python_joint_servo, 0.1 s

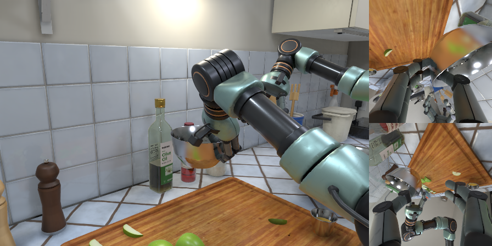R joints 44 -3 67 41 -108 151, 609 -59 248, -6 66 -75, -72 -56 -42, 59, tips 0 -39 145, 12 37 147, -12 37 147. L joints 18 0 101 -151 94 7, 580 127 194, 37 -47 -80, 92 7 38, 0, tips 0 7 144, 12 -6 146, -12 -4 145. Torso joints 900. Camera 173 573 410, 75 -61 -24, -63 -78 1
right.servo_j([0.772, -0.054, 1.167, 0.722, -1.891, 2.638])
right.gripper.move(0.059)
right.move_thumb(0.000, -0.039, 0.145)
right.move_index(0.012, 0.037, 0.147)
right.move_middle(-0.012, 0.037, 0.147)
left.servo_j([0.322, 0.003, 1.759, -2.642, 1.639, 0.121])
left.gripper.move(0.000)
left.move_thumb(0.000, 0.007, 0.144)
left.move_index(0.012, -0.006, 0.146)
left.move_middle(-0.012, -0.004, 0.145)
torso.move(0.900)

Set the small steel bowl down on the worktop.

right.servo_j([0.721, -0.003, 1.260, 0.778, -1.852, 2.736])
right.gripper.move(0.070)
right.move_thumb(0.000, -0.044, 0.145)
right.move_index(0.012, 0.043, 0.147)
right.move_middle(-0.012, 0.043, 0.147)
left.servo_j([0.336, 0.070, 1.732, -2.633, 1.573, 0.209])
left.move_thumb(0.000, -0.022, 0.124)
left.move_index(0.012, 0.019, 0.131)
left.move_middle(-0.012, 0.018, 0.132)
